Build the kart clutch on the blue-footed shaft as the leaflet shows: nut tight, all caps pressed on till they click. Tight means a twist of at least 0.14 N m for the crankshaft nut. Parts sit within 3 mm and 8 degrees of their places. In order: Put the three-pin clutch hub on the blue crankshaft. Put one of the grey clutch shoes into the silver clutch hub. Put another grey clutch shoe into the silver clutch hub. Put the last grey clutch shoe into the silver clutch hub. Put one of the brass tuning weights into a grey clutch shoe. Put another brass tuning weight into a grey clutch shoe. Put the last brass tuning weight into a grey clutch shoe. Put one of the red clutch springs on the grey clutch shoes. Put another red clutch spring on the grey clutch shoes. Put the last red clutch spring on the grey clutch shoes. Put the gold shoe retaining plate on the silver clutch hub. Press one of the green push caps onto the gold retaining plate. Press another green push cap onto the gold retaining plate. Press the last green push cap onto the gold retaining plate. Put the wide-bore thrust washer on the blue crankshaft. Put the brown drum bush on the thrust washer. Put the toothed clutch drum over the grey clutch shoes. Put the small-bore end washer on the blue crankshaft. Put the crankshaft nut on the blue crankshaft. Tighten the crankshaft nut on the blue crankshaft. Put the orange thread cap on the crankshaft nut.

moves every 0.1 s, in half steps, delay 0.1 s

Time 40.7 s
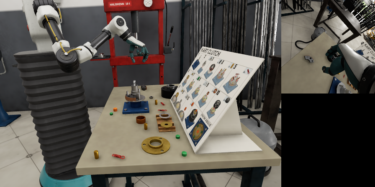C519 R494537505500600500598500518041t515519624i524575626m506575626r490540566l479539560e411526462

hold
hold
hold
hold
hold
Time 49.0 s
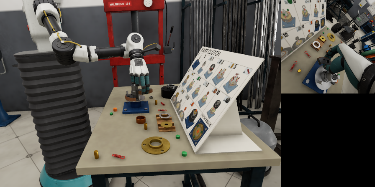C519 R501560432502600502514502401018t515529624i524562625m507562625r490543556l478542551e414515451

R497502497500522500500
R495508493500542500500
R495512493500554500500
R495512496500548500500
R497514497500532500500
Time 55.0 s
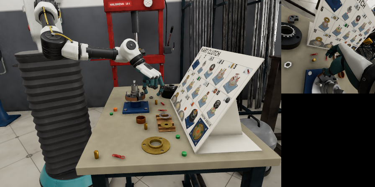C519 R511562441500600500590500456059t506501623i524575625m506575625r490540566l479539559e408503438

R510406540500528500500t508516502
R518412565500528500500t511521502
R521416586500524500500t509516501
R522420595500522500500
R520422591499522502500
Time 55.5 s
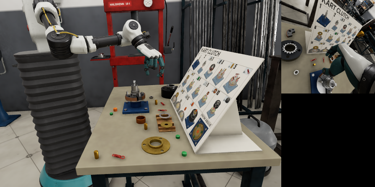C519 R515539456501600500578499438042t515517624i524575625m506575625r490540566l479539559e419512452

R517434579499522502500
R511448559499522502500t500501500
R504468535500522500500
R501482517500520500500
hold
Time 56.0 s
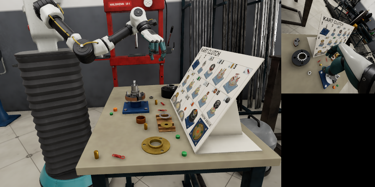C519 R518529468500600500567500426041t515518624i524575625m506575625r490540566l479539559e431518474

hold
hold
hold
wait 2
B503503496
B510510486
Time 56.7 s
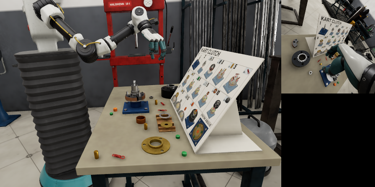C519 R518529468500600500565500424041t515518624i524575625m506575625r490540566l479539559e431518475

B520520471
B531529457
B540536446
B543539441
B544539440
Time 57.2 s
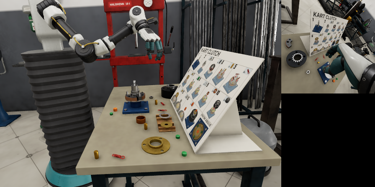C519 R514528465500600500554500416041t515518624i524575625m506575625r490540566l479539559e429518485

B540536445
B534531453
B524523465
B514512481
B506504493
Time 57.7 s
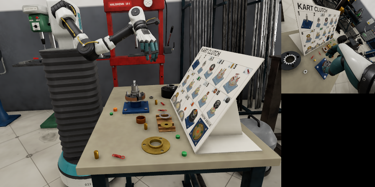C519 R509529460500600500539500408041t515518624i524575625m506575625r490540566l479539559e427518492

B505502497
B510505494
B518509491
B524513488
B530516485
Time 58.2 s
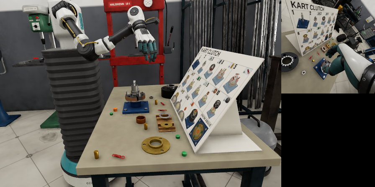C519 R510529459500600500537500407041t515518624i524575625m506575625r490540566l479539559e432518496

B534517482
B539519479
B542521477
B546522476
B548523475
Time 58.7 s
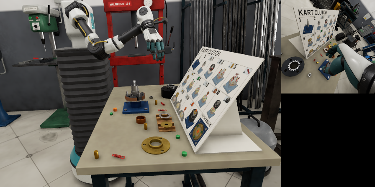C519 R521529463500600500529500404041t515518624i524575625m506575625r490540566l479539559e444518504

B550524474
B550525473
B551525473
B550525473
B549524473
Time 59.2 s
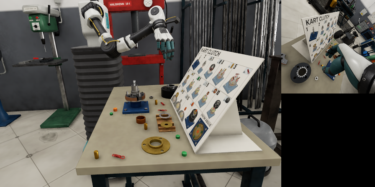C519 R533529465500600500521500402041t515518624i524575625m506575625r490540566l479539559e461518513

B545522475
R496496502 B543521477
B539519480
B535517482
B530515484
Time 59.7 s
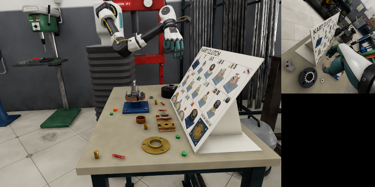C519 R544529465500600500513500401041t515518624i524575625m506575625r490540566l479539559e475518518

B524513487
B518510490
B513506493
B507503496
hold
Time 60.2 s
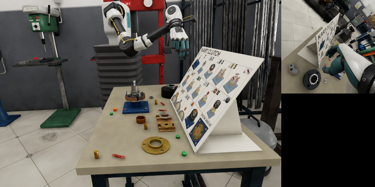C519 R548529465500600500509500400041t515518624i524575625m506575625r490540566l479539559e481518521

hold
hold
hold
hold
hold
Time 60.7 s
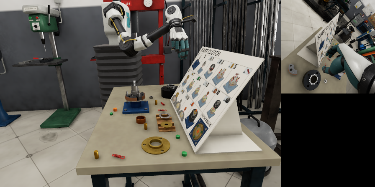C519 R548529465500600500509500400041t515518624i524575625m506575625r490540566l479539559e481518521

hold
hold
R499496507
R512498529500506500500
R529506553500514500500
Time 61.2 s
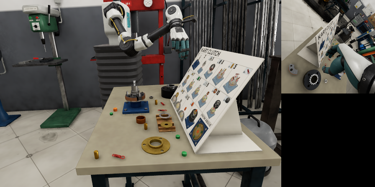C519 R549529466500600500508500400041t515518624i524575625m506575625r490540566l479539559e483519522

R546526573500520500500
R555548578500524500500
R559578573500526500500
R559598560500526500500
R555610549500524500500
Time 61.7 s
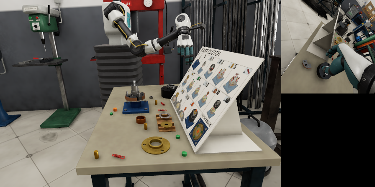C519 R562543483500600500488500401041t515518624i524575625m506575625r490540566l479539559e498524542

R551612538498524499500
R534604513498526499500
R516590484498526499500
R502572473500520500500
R498554480500512500500
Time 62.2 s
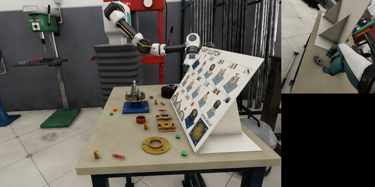C519 R570568484499600500469500405041t515519624i524575625m506575625r490540566l479539559e507519548

R496528492
hold
hold
hold
R497496503
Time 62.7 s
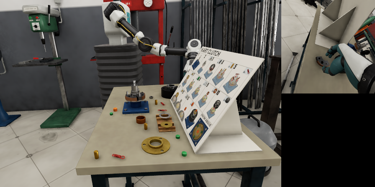C519 R569572483500600500467500406041t515519624i524575625m506575625r490540566l479539559e508518548

hold
hold
R497496503
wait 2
R499516502500502500500
R499536502500504500500
R499544502
R499536502
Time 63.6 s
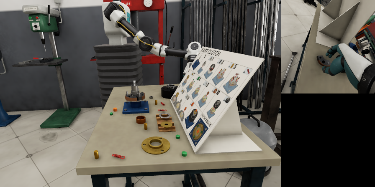C519 R569579482499600500465500406041t515519624i524575625m506575625r490540566l479539559e510517548

R497522503
R497506503
hold
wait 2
Rt500505500i500495500m500495500
hold
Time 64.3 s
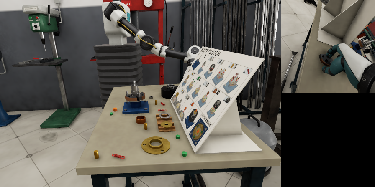C519 R569581483500600500465500406041t515519624i524575625m506575625r490540566l479539559e511516548

Ri500495500m500495500
Rt500504500i500495500m500495500
Rt500504500i500495500m500495500
Rt500504500i500495500m500495500
Rt500501500i500497500m500501500
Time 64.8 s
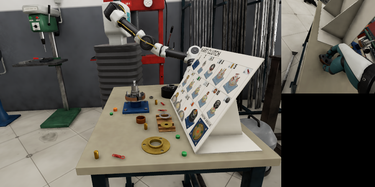C519 R569581482500600500465500406026t515525625i524566626m506566626r490540566l479539559e511516548

Rt501511498i499495499m500495498r500500499
Rt502523493i499490497m499490496r500500497l500501498
Rt503531489i498486495m499485494l501500497
Rt503529489i498486495r500500497l501501497
Rt503530489i498484495m499484494r500500497l501501498
Rl500500498
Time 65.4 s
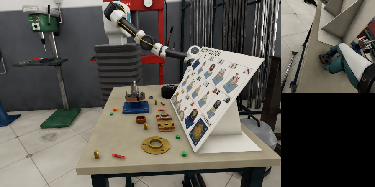C519 R569581483499600500465500406022t515528624i523564625m506565625r490540562l479540556e511516548

Rr500500497l500500498
R497492503
R497476503t503531488r500501497l500501498
R499454502
R494426500
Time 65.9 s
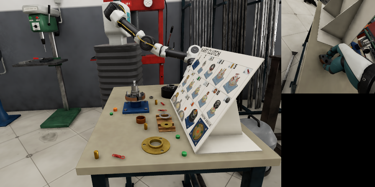C519 R570576482500600500465500406022t515528624i523564625m506565625r490541558l478540552e509517548

R490406502r500501498l500501498
R483388504
R481378504
R479372503500502500500r499502499
R479374503
